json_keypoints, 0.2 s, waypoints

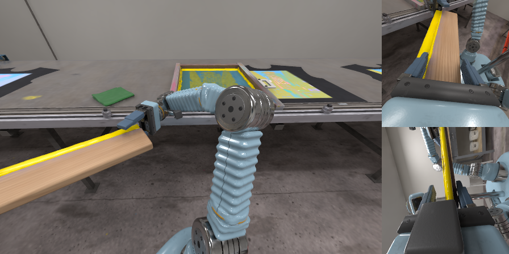R 358 -166 101, -34 94 8, -2 7 -100, 54. L 393 116 118, -19 -88 -44, -98 20 1, 82. Camera 31 -63 363, 53 -58 -62, -73 -68 0
{"right": {"points": [399.7, -278.7, 91.8, 359.3, -169.1, 137.6, 357.5, -163.8, 64.0]}, "left": {"points": [415.6, 220.9, 170.8, 343.3, 126.0, 118.4, 442.9, 105.1, 117.4]}}

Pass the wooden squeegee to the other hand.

{"right": {"points": [384.5, -316.2, 91.2, 360.0, -202.4, 147.4, 358.7, -195.8, 51.8]}, "left": {"points": [425.6, 212.9, 172.6, 357.6, 117.0, 120.8, 447.2, 97.6, 120.3]}}
